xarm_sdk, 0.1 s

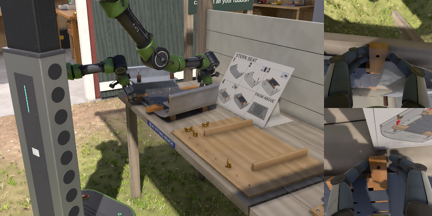R 681 -349 795, 15 -8 -99, -48 -88 0, 48, tips 0 -33 145, 12 32 146, -12 32 146. L 445 6 797, 30 -16 -94, 48 88 0, 49, tips 0 33 145, 12 -33 146, -12 -32 146. Base. Camera -874 -1185 1401, 75 56 -36, 59 -81 -2
right.set_servo_cartesian([680.9, -349.3, 794.9, 180.0, -9.8, -28.5])
right.set_gripper_position(327)
right.move_thumb(0.0, -33.1, 145.1)
right.move_index(11.5, 32.4, 146.5)
right.move_middle(-11.5, 32.5, 146.4)
left.set_servo_cartesian([445.4, 6.2, 796.6, 179.8, 19.8, 151.5])
left.set_gripper_position(328)
left.move_thumb(0.0, 33.5, 145.1)
left.move_index(11.5, -32.6, 146.4)
left.move_middle(-11.5, -32.0, 146.1)
base.move(0.0, 0.0, 0.0)

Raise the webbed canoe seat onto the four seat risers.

right.set_servo_cartesian([680.8, -349.1, 797.7, 180.0, -9.7, -28.5])
right.set_gripper_position(335)
right.move_thumb(0.0, -34.1, 145.2)
right.move_index(11.5, 32.9, 146.5)
right.move_middle(-11.5, 33.0, 146.4)
left.set_servo_cartesian([446.2, 6.6, 799.0, 179.8, 19.8, 151.5])
left.set_gripper_position(333)
left.move_thumb(0.0, 33.1, 145.1)
left.move_index(11.5, -33.2, 146.4)
left.move_middle(-11.5, -32.9, 146.1)
base.move(0.1, 0.1, 0.0)
